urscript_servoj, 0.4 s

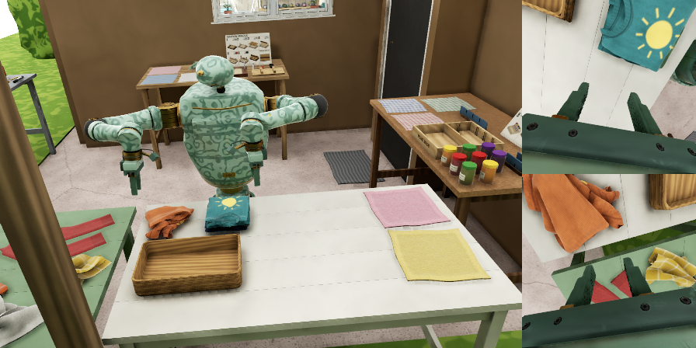R joints 107 65 -84 114 127 -118 -2, 488 -333 991, 16 -7 -99, 99 0 16, 44. L joints 121 28 -100 95 141 -107 14, 516 116 1015, 1 0 -100, -100 -9 -1, 60. Torso joints 251. Base. Camera 1803 89 1736, -88 3 -48, 6 100 -5
servoj([1.8705, 1.1421, -1.4692, 1.9840, 2.2188, -2.0617, -0.0354]) # right
rq_move(153) # right
servoj([2.1201, 0.4953, -1.7453, 1.6522, 2.4578, -1.8630, 0.2418]) # left
rq_move(116) # left
set_torso([0.251])
set_base([0.000, 0.000, 0.0000])

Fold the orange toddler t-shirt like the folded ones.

servoj([1.7310, 1.2507, -1.3481, 2.0115, 2.0829, -1.8539, -0.4828]) # right
set_base([0.000, 0.000, 0.0001])
